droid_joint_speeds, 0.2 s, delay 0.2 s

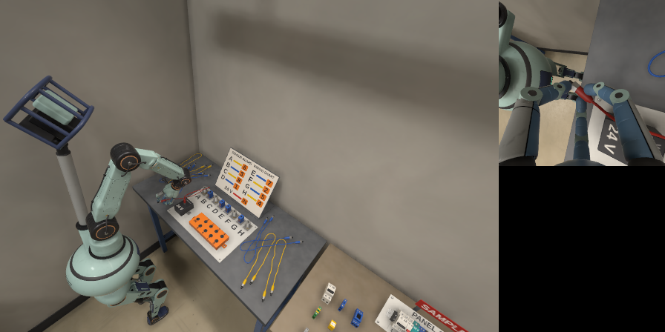R joints 3 16 116 22 71 0, 295 74 98, -45 38 -81, 83 -17 -54, 20, tips 0 -27 147, 13 5 146, -13 6 146. Torso joints 262. Base. Camera -3 -928 1191, 55 54 -64, 74 -67 7

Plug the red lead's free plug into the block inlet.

[0.15, -0.03, -0.40, 0.69, 0.41, -0.08, 0.97, 0.000, 0.000, 0.000, 0.000, 0.000, 0.000, 0.000, 0.000, 0.000, 0.000, 0.000, 0.000, 0.00]
